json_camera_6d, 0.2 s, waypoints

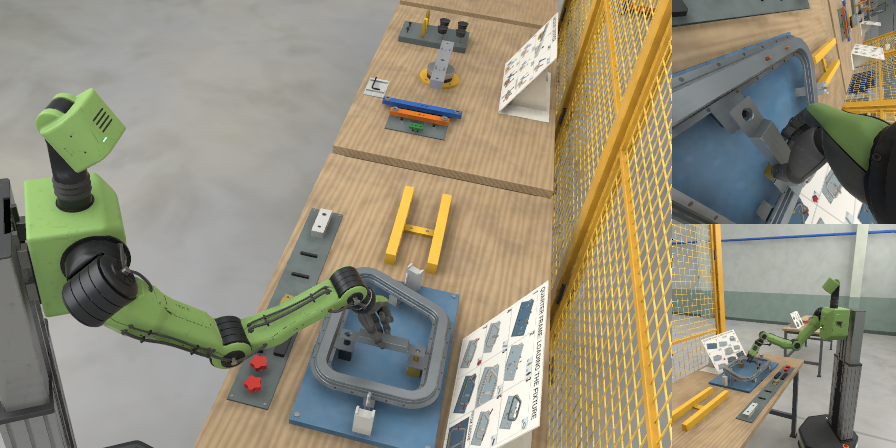R 110 271 1760, 39 88 28, 20 -37 91, 30, tips 15 24 124, 23 70 125, 6 68 125, -10 43 56. Base. Camera 1403, 8 -77 -63
{"arm": {"position": [0.110, 0.271, 1.760], "rotation": [-0.899, 0.300, 0.319, 0.198, -0.373, 0.907], "gripper": 0.030, "thumb": [0.015, 0.024, 0.124], "index": [0.023, 0.070, 0.125], "middle": [0.006, 0.068, 0.125], "ring": [-0.010, 0.043, 0.056]}, "base": [0.000, 0.000, 0.000]}

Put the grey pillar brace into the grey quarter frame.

{"arm": {"position": [0.109, 0.277, 1.765], "rotation": [-0.900, 0.299, 0.318, 0.197, -0.373, 0.907], "gripper": 0.015, "thumb": [0.016, 0.041, 0.120], "index": [0.022, 0.061, 0.123], "middle": [0.006, 0.060, 0.122], "ring": [-0.010, 0.042, 0.056]}, "base": [0.000, 0.000, 0.000]}
